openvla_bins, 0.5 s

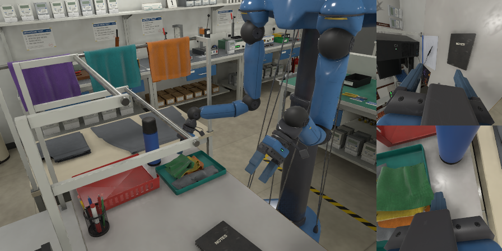R -47 142 1475, -36 92 19, -52 -36 78, 0. L 224 157 884, -57 82 0, 64 44 63, 80. Base. Camera 834, -5 -89 -45

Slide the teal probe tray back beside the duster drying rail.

133 132 121 128 128 128 0 128 128 128 128 128 128 217 128 128 128
